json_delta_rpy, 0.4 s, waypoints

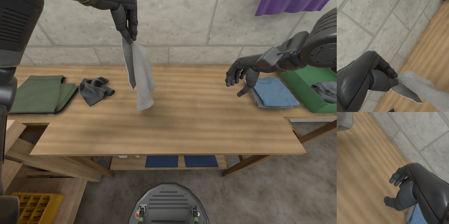R 452 -223 983, 0 0 -100, 94 34 0, 36, tips 15 21 125, 21 72 125, 4 72 125, -13 72 121, -27 74 109. L 527 106 1108, 25 1 -97, -85 47 -22, 1, tips 12 -37 125, 17 -54 126, 2 -52 126, -13 -47 121, -28 -49 109. Base. Head 0 46. Camera 144 -1 1270, 59 0 -81, 0 -100 0

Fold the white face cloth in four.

{"right": {"position": {"x": 0.2, "y": -0.1, "z": -0.1}, "grip": 0.38, "index": {"index_x": 0.0, "index_y": -0.1, "index_z": 0.0}, "middle": {"middle_x": 0.1, "middle_y": -0.2, "middle_z": 0.5}, "ring": {"ring_x": 0.3, "ring_y": -0.2, "ring_z": -0.1}, "little": {"little_x": -0.9, "little_y": -0.3, "little_z": -0.1}}, "left": {"position": {"x": 0.1, "y": -0.9, "z": 0.0}, "rotation": {"roll": 0.3, "pitch": 0.4, "yaw": -0.8}, "grip": 0.00, "thumb": {"thumb_x": 6.6, "thumb_y": -33.2, "thumb_z": -14.6}, "index": {"index_x": 2.5, "index_y": 18.5, "index_z": -7.8}, "middle": {"middle_x": 2.4, "middle_y": 9.7, "middle_z": -5.4}, "ring": {"ring_x": 0.1, "ring_y": 0.3, "ring_z": -0.1}, "little": {"little_x": 0.1, "little_y": 0.0, "little_z": 0.0}}, "base": {"forward": -0.2, "left": -0.1, "turn_left": 0.0}, "head": {"pan": -0.2, "tilt": 0.0}}
